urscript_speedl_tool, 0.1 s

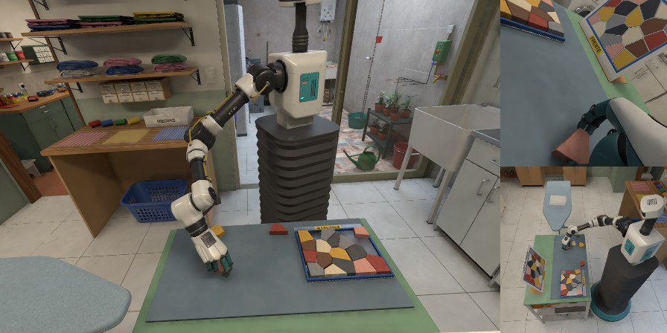R -136 640 485, 0 100 0, 73 0 -69, 44, tips 15 18 124, 23 77 126, 6 77 125, -10 40 63, -20 39 57. Base. Camera 674, -3 49 87, 100 6 0

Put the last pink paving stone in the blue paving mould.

speedl(in_tool([0.013, 0.013, -0.094, 0.04, 0.02, 0.09]), a=5)
rq_move(181)
set_thumb([0.000, 0.000, 0.000])
set_index([0.000, 0.000, 0.000])
set_middle([0.000, 0.000, 0.000])
set_ring([0.000, -0.001, -0.014])
set_little([0.000, 0.000, 0.000])
set_base([0.000, 0.000, 0.00])
